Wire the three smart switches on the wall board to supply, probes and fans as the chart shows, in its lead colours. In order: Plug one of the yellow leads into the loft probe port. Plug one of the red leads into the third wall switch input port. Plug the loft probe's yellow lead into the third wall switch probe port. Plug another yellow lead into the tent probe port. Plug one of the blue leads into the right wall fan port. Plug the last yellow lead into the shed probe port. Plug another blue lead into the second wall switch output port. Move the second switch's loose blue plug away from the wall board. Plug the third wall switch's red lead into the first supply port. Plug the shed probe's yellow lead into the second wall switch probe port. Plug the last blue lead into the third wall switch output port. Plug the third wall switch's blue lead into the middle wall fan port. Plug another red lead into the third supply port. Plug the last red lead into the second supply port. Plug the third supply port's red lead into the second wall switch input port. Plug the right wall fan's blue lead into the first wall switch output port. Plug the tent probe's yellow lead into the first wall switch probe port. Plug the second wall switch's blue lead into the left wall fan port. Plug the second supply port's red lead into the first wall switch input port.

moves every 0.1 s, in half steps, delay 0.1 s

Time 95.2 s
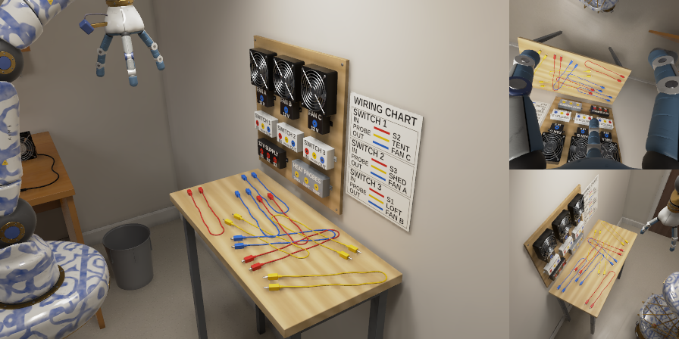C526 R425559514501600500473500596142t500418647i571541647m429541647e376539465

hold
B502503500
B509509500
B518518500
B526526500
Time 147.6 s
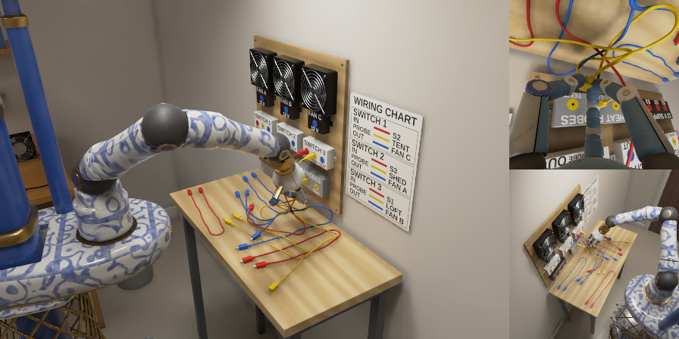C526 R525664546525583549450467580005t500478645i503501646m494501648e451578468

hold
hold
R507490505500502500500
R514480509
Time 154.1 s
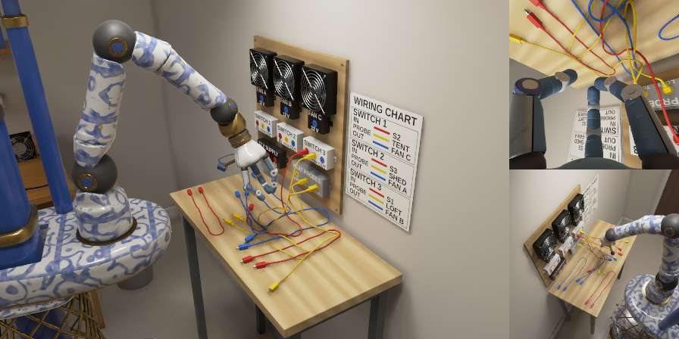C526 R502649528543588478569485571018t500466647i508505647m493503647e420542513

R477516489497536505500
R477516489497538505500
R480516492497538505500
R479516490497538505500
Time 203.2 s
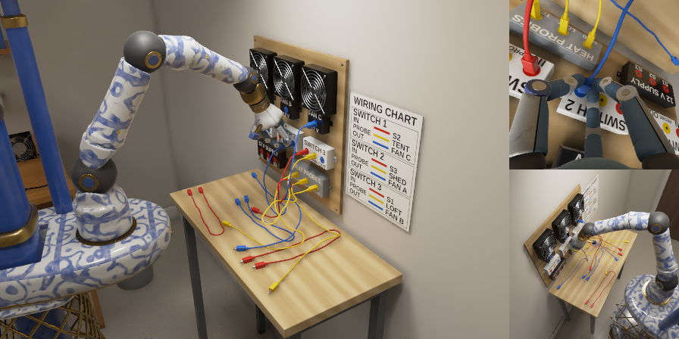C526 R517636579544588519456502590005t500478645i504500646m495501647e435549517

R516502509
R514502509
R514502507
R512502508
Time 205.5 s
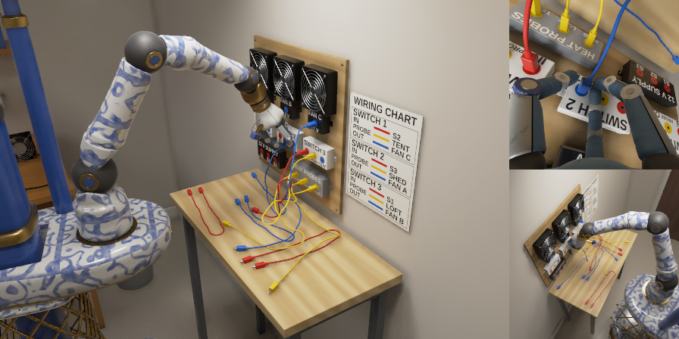C526 R518636579544588519456502590016t500469645i508504647m493505647e435549517

Rm496496503
Rm496495502
R500498498m496495501
R490488494m498497499
R477474491m500500498
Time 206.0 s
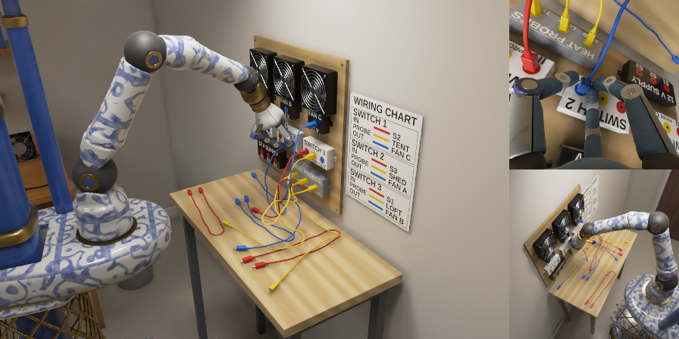C526 R517634579544588520456502590017t500469645i507504647m490501648e433549516

R464456483m502503497
R450446478500496502500t500499501m503504498
R431446482500486500500m502503500
R416456492498474500500t500498501m501501501
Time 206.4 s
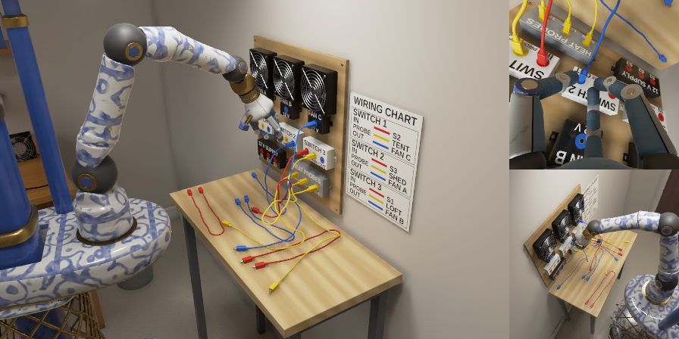C526 R506624575544587522452502588017t500468646i507504647m493504646e419542513

R410488511496466501500
R414524529496464501500t500499501
R423548539497462503500
R430560544498462502500
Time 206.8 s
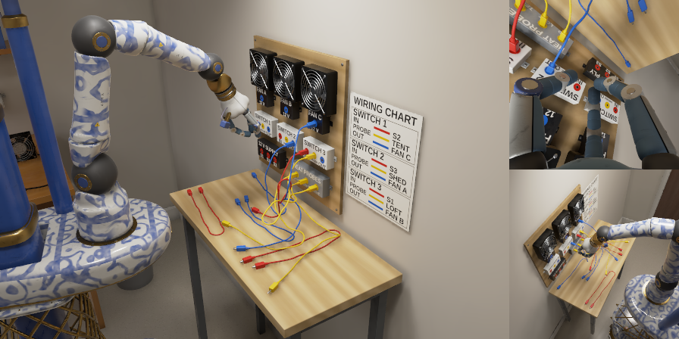C526 R487627580537588530430505572018t500467647i508504647m493504647e407539513

R438566546498464500500
R443570549498464500500
R448572550498462500500
R452574551498462498500
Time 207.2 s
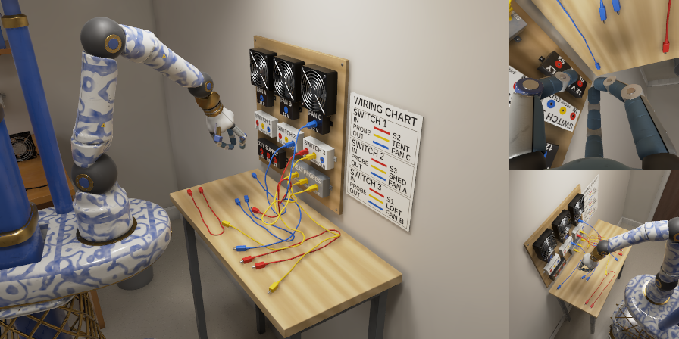C526 R474643591528589537413506550018t500467647i508504647m493504647e416541514

R454576553498462498500
R461576554498464498500
R469578556500464498500
R480578560500464498500
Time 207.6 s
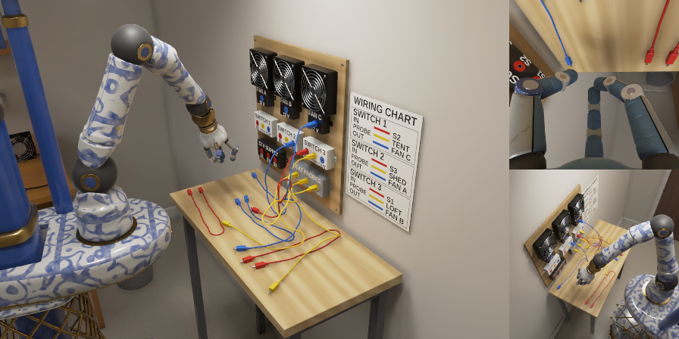C526 R465660603518589542403508523018t500467647i508504647m493504647e431548523

R509572561500472498500
R536562560500482500500
R559544553500490500500
R573526543
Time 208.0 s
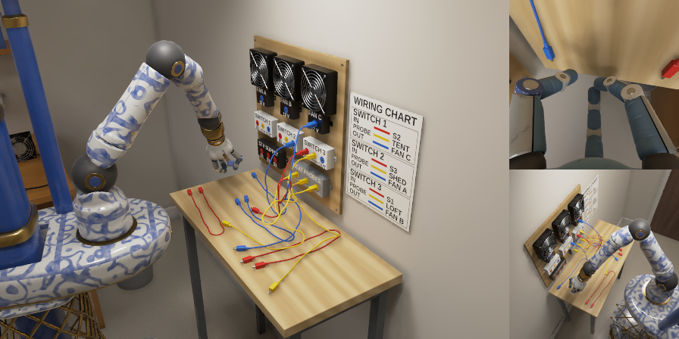C526 R471674616511589544401509507018t500467647i508504647m493504647e447561533

R569516536
R560512530
R548510522
R534508515
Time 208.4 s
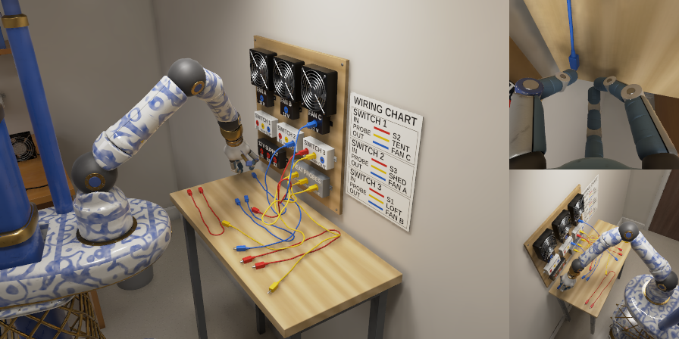C526 R483677623510589544401508507018t500467647i508504647m493504647e455572535

R518504508
R507500503
hold
hold
R505512503500502498500
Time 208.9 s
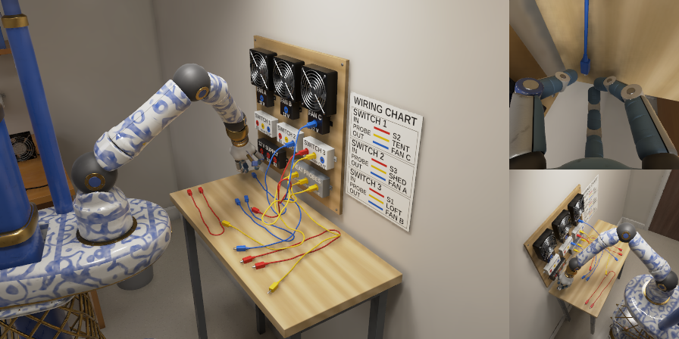C526 R486678625511589544401509507018t500467647i508504647m493504647e457573536

R510526506498502498500
R510530508t500499500
R509526504
R505516503
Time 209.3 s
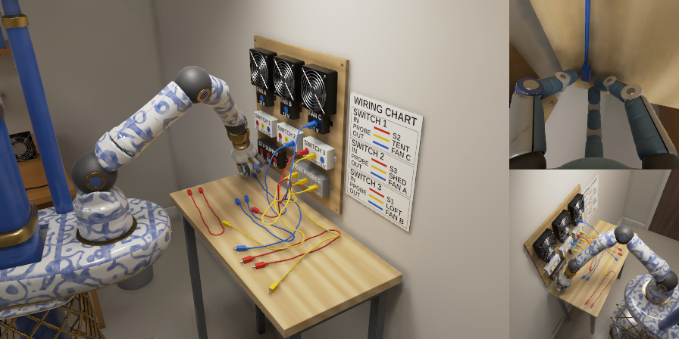C526 R488683626512590543401509508018t500466647i508504647m493504647e458577539

R502508502
R502504500
R502502500
Ri500501501
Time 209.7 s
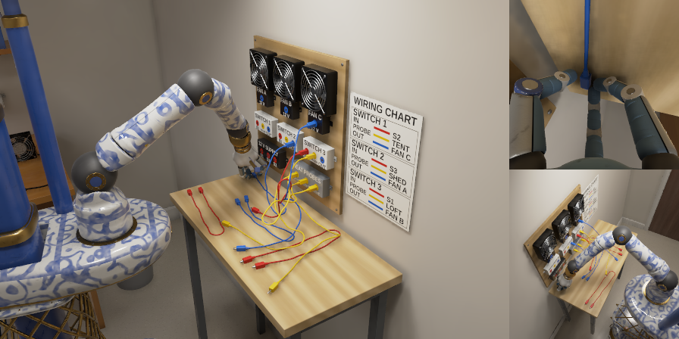C526 R488685626512589543401510508018t500466647i507504646m492504647e458578540

R500502500
Ri501501502
Ri502501503
Ri503502503
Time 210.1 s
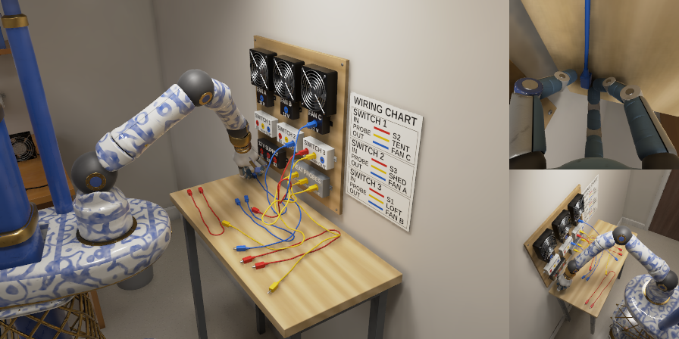C526 R488685626512589543401510508017t500466647i506503647m492504647e458578540

Ri504502503
Rt500505500i498499500m505498500
R502506500
R502508498t500505500m505498499
R502506498498502500500t500505500
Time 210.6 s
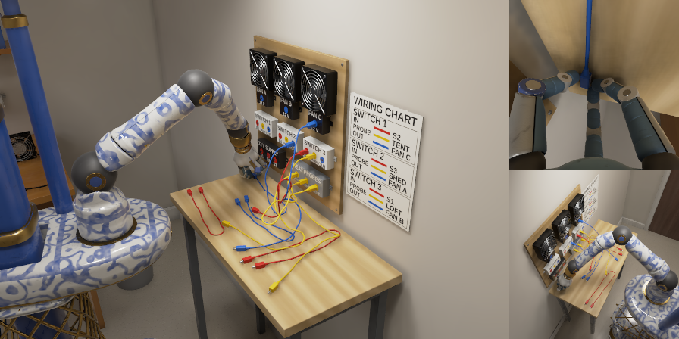C526 R488685626512589543401510508012t500470647i503502646m491503649e458578540

Rt500506500
R502504500500500500500t500506500
R497500497t500501499
R488490490t500508496i490494493m517492490
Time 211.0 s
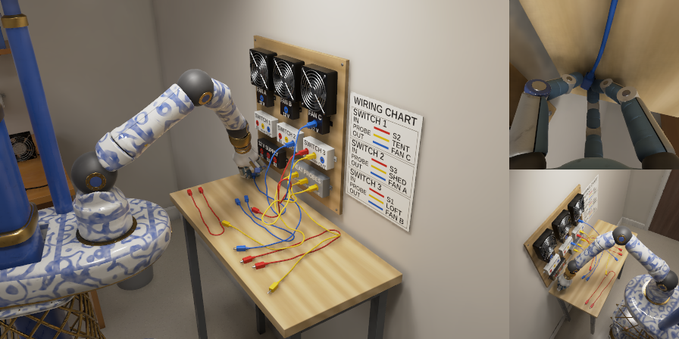C526 R488685626512590543401510508010t500475647i503502647m491504649e458578540

R476480485500496500500t500518491i478487482m528485479
R465472479500484500500t500521490i474485477m531484475
R460472474500472500500t500517493i477488482m527486479
R461478472500466500500t500519491i475487479m529485476
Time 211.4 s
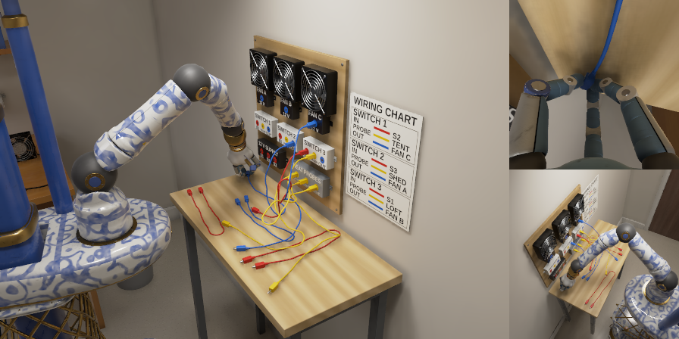C526 R481680621508590544401510497006t500477645i503500646m494502648e457573533

R461484472500464500500t500521490i472485476m532484473
R463488469498464502500t500524488i470484472m534482469
R463490469498462502500
R463494469500462502500t500523488
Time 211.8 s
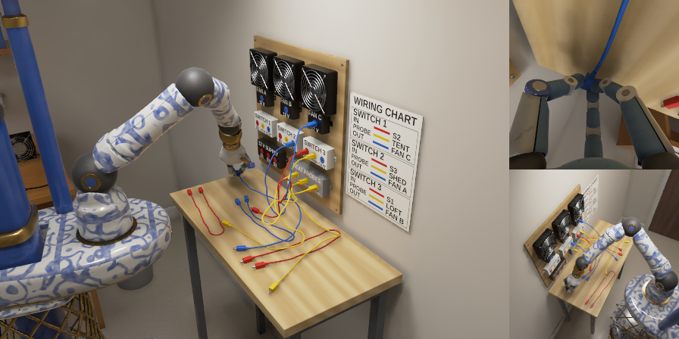C526 R473677614496590543405510470005t500478645i503500646m494501648e461574522

R462498467500462502500
R464502467500462500500
R465508469500464500500
R465516471500464502500t500519491i474486478m530485475
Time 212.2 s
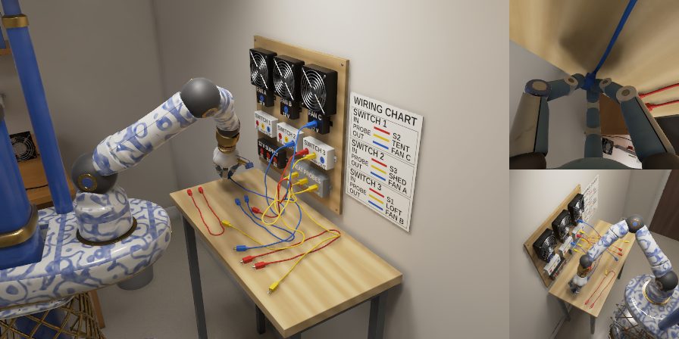C526 R464678607484590541417510445005t500478645i503501646m494501648e465579513

R472524475500468502500t500515493i478488483m527487480
R482530483500480502500
R490528492498490500500t500516493
R495518497498496500500i477488482
